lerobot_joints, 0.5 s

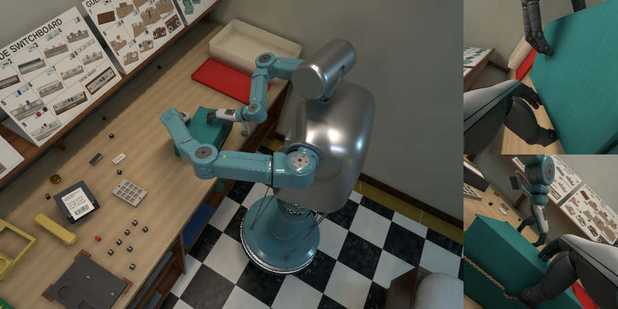R joints 78 19 -97 124 12 -103 100, 455 -24 913, 32 0 -95, 95 0 32, 69, tips 15 4 124, 21 87 125, 4 88 125. L joints 87 17 -94 58 113 -49 -64, 602 33 873, 18 -1 -98, 0 100 -1, 58, tips 15 -10 124, 20 -82 126, 4 -84 125. Torso joints 285. Base. Camera 119 851 2017, 16 -56 -81, -92 -38 8
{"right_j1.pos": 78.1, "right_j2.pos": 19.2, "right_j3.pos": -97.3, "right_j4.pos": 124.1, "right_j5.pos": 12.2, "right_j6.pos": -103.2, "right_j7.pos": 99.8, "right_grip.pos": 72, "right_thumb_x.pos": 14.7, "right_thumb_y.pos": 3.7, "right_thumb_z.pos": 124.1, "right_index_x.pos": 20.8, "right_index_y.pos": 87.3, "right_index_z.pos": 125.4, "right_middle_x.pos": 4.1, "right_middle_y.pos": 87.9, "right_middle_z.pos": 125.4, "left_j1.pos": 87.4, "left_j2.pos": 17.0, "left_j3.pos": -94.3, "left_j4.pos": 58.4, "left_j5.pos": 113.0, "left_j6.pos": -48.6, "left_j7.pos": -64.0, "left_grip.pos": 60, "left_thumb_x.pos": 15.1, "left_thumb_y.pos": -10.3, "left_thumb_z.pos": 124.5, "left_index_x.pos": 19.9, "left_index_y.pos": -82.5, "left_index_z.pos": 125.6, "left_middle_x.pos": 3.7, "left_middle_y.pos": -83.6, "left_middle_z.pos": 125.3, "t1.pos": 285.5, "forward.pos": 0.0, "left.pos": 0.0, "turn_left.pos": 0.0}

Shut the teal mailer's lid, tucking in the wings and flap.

{"right_j1.pos": 77.9, "right_j2.pos": 19.3, "right_j3.pos": -98.3, "right_j4.pos": 124.2, "right_j5.pos": 10.8, "right_j6.pos": -103.1, "right_j7.pos": 100.7, "right_grip.pos": 56, "right_thumb_x.pos": 15.4, "right_thumb_y.pos": 10.2, "right_thumb_z.pos": 125.0, "right_index_x.pos": 21.7, "right_index_y.pos": 87.4, "right_index_z.pos": 125.4, "right_middle_x.pos": 4.1, "right_middle_y.pos": 88.1, "right_middle_z.pos": 125.3, "left_j1.pos": 87.3, "left_j2.pos": 16.9, "left_j3.pos": -94.6, "left_j4.pos": 58.6, "left_j5.pos": 112.8, "left_j6.pos": -48.5, "left_j7.pos": -64.0, "left_grip.pos": 61, "left_thumb_x.pos": 15.3, "left_thumb_y.pos": -10.4, "left_thumb_z.pos": 124.5, "left_index_x.pos": 23.2, "left_index_y.pos": -85.0, "left_index_z.pos": 125.6, "left_middle_x.pos": 3.8, "left_middle_y.pos": -83.7, "left_middle_z.pos": 125.3, "t1.pos": 285.7, "forward.pos": -0.1, "left.pos": 0.2, "turn_left.pos": 0.0}
